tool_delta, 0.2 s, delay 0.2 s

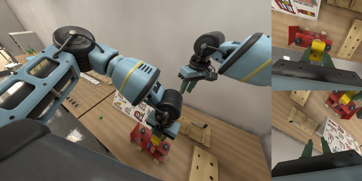R 244 289 334, -1 100 1, -98 -1 -21, 28. L 100 415 175, 0 100 -1, 81 -1 -58, 37. Base. Camera 616, 0 65 76, 100 0 0

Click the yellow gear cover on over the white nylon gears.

R500500500 L500500510500500500490 B500500500
